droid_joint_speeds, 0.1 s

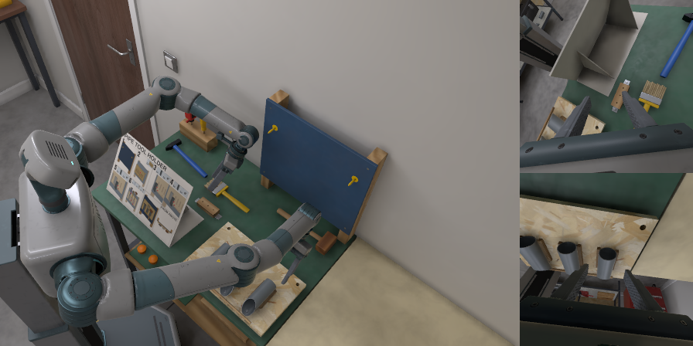R joints 78 2 -97 34 -88 110 4, 658 -145 957, -50 -28 -82, 49 -87 0, 80. L joints 89 38 -104 85 -68 98 15, 545 269 1024, -51 1 -86, 44 86 -25, 70. Torso joints 834. Base. Camera 287 -787 2423, 25 58 -78, 94 -33 6

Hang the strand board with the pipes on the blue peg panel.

[0.00, 0.00, 0.00, 0.00, 0.00, 0.00, 0.00, 0.38, -0.15, -0.30, 0.02, -0.15, 0.25, -0.33, 1.18, 0.45, 0.000, 0.000, 0.000, 0.00]
